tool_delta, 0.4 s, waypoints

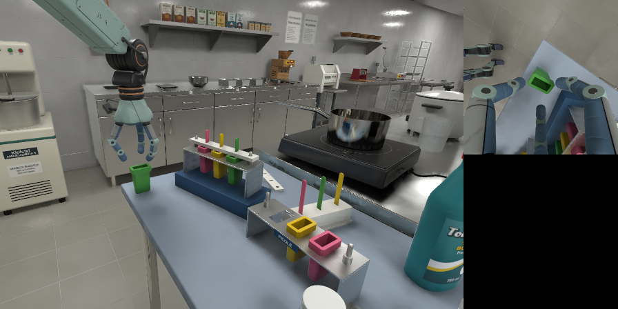R -246 264 666, 1 100 0, 80 0 60, 57, tips 0 -37 146, 31 18 146, -32 19 146. Base. Camera 380, 1 36 93, 100 -4 0

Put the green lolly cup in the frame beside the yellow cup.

R498496535501500501501t500501500i500500500m500500500
